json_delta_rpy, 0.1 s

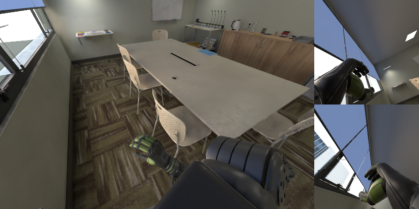R 314 -152 951, 88 43 -19, 21 1 98, 44, tips 15 17 124, 21 76 125, 4 76 126, -13 77 122, -28 79 110. L 316 151 953, 89 -42 -19, -21 0 -98, 44, tips 15 -17 124, 21 -76 126, 4 -76 125, -13 -77 121, -28 -79 109. Base. Head -43 41. Camera 80 -57 1401, 55 -51 -66, -68 -73 0

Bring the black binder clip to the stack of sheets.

{"right": {"position": {"x": 0.8, "y": 0.0, "z": -0.3}, "grip": 0.47}, "left": {"position": {"x": 0.8, "y": 0.0, "z": -0.3}, "grip": 0.47}, "base": {"forward": 25.9, "left": 1.5, "turn_left": -1.7}}
